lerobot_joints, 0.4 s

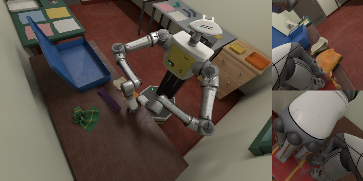R joints 71 37 -68 103 82 -64 -7, 603 12 880, -2 -17 -99, 10 98 -17, 0, tips 17 39 134, 26 53 135, 6 53 135, -11 47 60. L joints 51 46 -52 120 88 -58 -25, 520 21 881, -1 -17 -99, 10 98 -17, 0, tips 16 -37 135, 26 -52 135, 7 -54 136, -11 -47 60. Torso joints 678. Base. Camera 937 251 1776, -44 -32 -84, -74 66 14
{"right_j1.pos": 70.6, "right_j2.pos": 36.8, "right_j3.pos": -68.0, "right_j4.pos": 102.8, "right_j5.pos": 81.7, "right_j6.pos": -64.4, "right_j7.pos": -7.0, "right_grip.pos": 0, "right_thumb_x.pos": 16.7, "right_thumb_y.pos": 39.2, "right_thumb_z.pos": 134.4, "right_index_x.pos": 26.1, "right_index_y.pos": 52.7, "right_index_z.pos": 135.2, "right_middle_x.pos": 6.4, "right_middle_y.pos": 53.3, "right_middle_z.pos": 134.8, "right_ring_x.pos": -10.7, "right_ring_y.pos": 46.7, "right_ring_z.pos": 60.4, "left_j1.pos": 51.0, "left_j2.pos": 46.0, "left_j3.pos": -52.3, "left_j4.pos": 119.5, "left_j5.pos": 88.0, "left_j6.pos": -58.4, "left_j7.pos": -24.5, "left_grip.pos": 0, "left_thumb_x.pos": 16.3, "left_thumb_y.pos": -37.4, "left_thumb_z.pos": 135.2, "left_index_x.pos": 26.1, "left_index_y.pos": -52.3, "left_index_z.pos": 135.1, "left_middle_x.pos": 7.0, "left_middle_y.pos": -54.0, "left_middle_z.pos": 135.9, "left_ring_x.pos": -11.0, "left_ring_y.pos": -47.0, "left_ring_z.pos": 60.2, "t1.pos": 678.5, "forward.pos": 0.0, "left.pos": 0.0, "turn_left.pos": 0.0}

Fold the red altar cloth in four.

{"right_j1.pos": 72.4, "right_j2.pos": 32.3, "right_j3.pos": -70.7, "right_j4.pos": 98.5, "right_j5.pos": 80.4, "right_j6.pos": -67.0, "right_j7.pos": -5.7, "right_grip.pos": 0, "right_thumb_x.pos": 17.6, "right_thumb_y.pos": 52.8, "right_thumb_z.pos": 130.1, "right_index_x.pos": 23.5, "right_index_y.pos": 44.9, "right_index_z.pos": 132.1, "right_middle_x.pos": 5.9, "right_middle_y.pos": 47.6, "right_middle_z.pos": 131.7, "right_ring_x.pos": -10.7, "right_ring_y.pos": 46.0, "right_ring_z.pos": 60.7, "left_j1.pos": 46.4, "left_j2.pos": 47.8, "left_j3.pos": -49.9, "left_j4.pos": 118.1, "left_j5.pos": 92.3, "left_j6.pos": -55.3, "left_j7.pos": -32.3, "left_grip.pos": 0, "left_thumb_x.pos": 18.3, "left_thumb_y.pos": -54.0, "left_thumb_z.pos": 129.9, "left_index_x.pos": 22.8, "left_index_y.pos": -43.9, "left_index_z.pos": 131.7, "left_middle_x.pos": 6.0, "left_middle_y.pos": -46.1, "left_middle_z.pos": 131.7, "left_ring_x.pos": -11.0, "left_ring_y.pos": -46.4, "left_ring_z.pos": 60.1, "t1.pos": 678.5, "forward.pos": -0.2, "left.pos": 0.0, "turn_left.pos": 0.0}
